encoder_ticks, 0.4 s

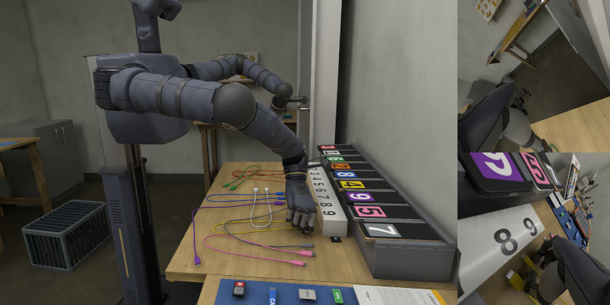R joints 84 16 -119 83 -109 90 -45, 521 -149 -3, -20 -2 -98, 42 -91 -7, 7, tips 18 31 106, 18 62 107, 7 43 74, -10 40 66, -21 39 59. L joints 113 63 -130 112 -94 106 -28, 389 413 144, -18 -7 -98, 34 -94 0, 71, tips 15 12 123, 15 -104 124, 6 -43 74, -10 -40 67, -21 -39 60. Torso joints 701. Base. Camera 535 -877 432, -26 93 -28, 97 25 -5
3004,2227,694,2988,808,3068,1535,7,18,31,106,18,62,107,7,43,74,-10,40,66,-21,39,59,3329,2762,571,3317,974,3252,1724,71,15,12,123,15,-104,124,6,-43,74,-10,-40,67,-21,-39,60,701,0,0,2048

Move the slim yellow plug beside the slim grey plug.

3003,2226,694,2985,809,3068,1533,0,18,36,106,19,56,108,7,43,74,-10,40,66,-21,39,59,3328,2762,571,3316,974,3252,1723,72,15,12,123,16,-106,124,6,-43,74,-10,-39,67,-21,-39,59,701,0,0,2048
